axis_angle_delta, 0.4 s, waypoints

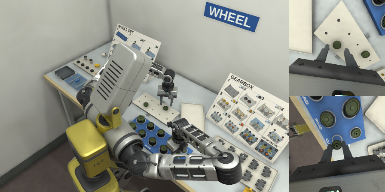R 290 -174 68, 0 0 -100, 100 4 0, 31. L 483 126 63, 0 0 -100, -72 70 0, 49. Base. Camera -215 -588 1045, 44 59 -68, 80 -60 0

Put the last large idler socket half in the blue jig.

right position: 0.0 0.0 -0.4; gripper: 0.0
left position: 0.0 0.0 0.0; rotation: -0.80 -0.04 -0.60 0.1
base: 0.0 0.0 0.0
